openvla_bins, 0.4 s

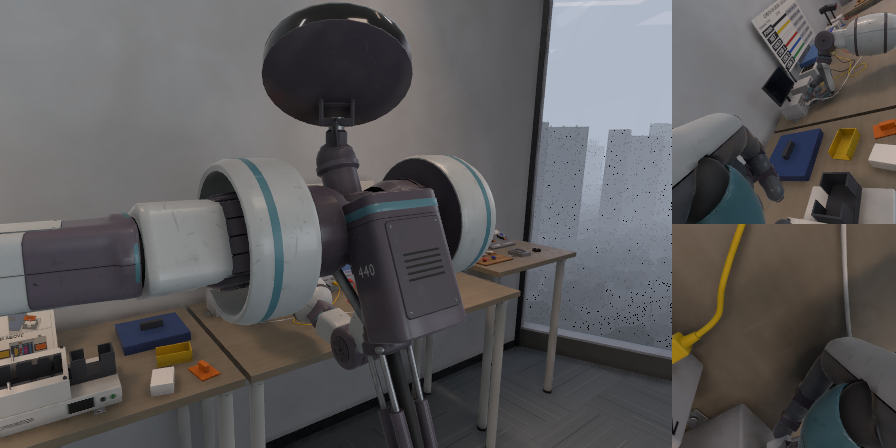R -373 296 1555, -90 16 40, 6 97 -24, 0, tips 16 49 152, 25 71 156, 9 55 79. L -680 168 922, 0 93 36, -30 34 -89, 9, tips 24 -38 133, 26 -80 135, 9 -54 93. Base. Camera 1425, 0 -98 -18

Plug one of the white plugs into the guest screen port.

127 127 130 128 128 128 0 128 128 128 128 128 128 128 128 128 128 128 128 128 128 128 19 128 128 128 128 128 128 128 128 128 128 128 128
